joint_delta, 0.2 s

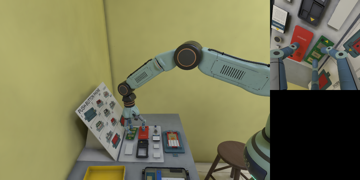R joints 21 56 62 2 58 -18, 562 -238 43, -8 0 -100, 99 -7 -8, 58, tips 0 -56 147, 23 14 147, -23 14 147. Torso joints 268. Base. Camera 449 570 573, 11 -93 -34, -99 -9 -6

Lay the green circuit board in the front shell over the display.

R504506485516479510501t500500500i500500500m500500500
